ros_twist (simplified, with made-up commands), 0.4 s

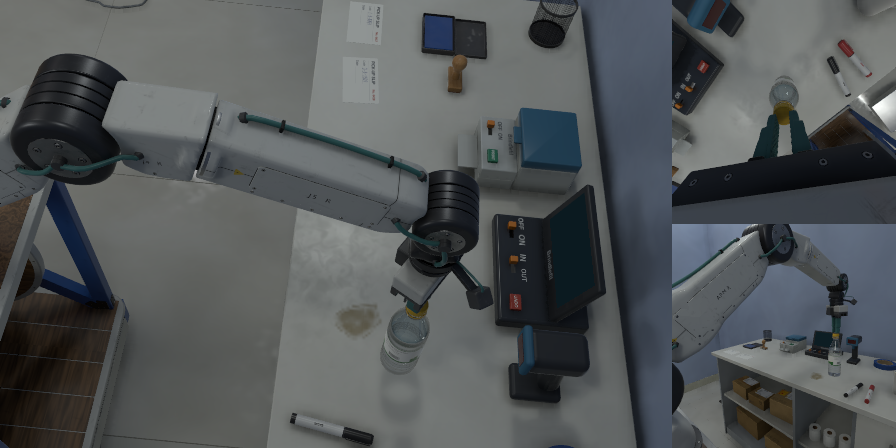R 990 -66 237, 2 -1 -100, -54 -84 0, 16. Camera 846 -545 1205, 1 52 -85, 99 8 6

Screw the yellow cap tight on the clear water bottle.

twist: {linear: {x: 0.001, y: -0.001, z: -0.015}, angular: {x: 0.02, y: 0.03, z: 0.00}}
gripper: {position: 0.016}
